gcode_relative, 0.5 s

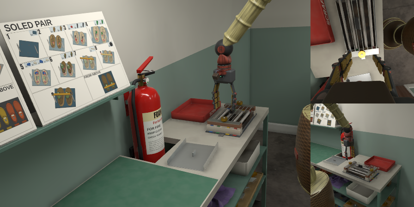R 503 -143 140, 0 -1 -100, -91 40 -1, 73. Base. Camera 462 1263 645, 25 -91 -32, -97 -23 -9

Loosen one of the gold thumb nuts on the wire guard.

G91 G1 X0.3 Y4.1 Z-4.8 A0.2 B0.0 C-4.7 S43.4
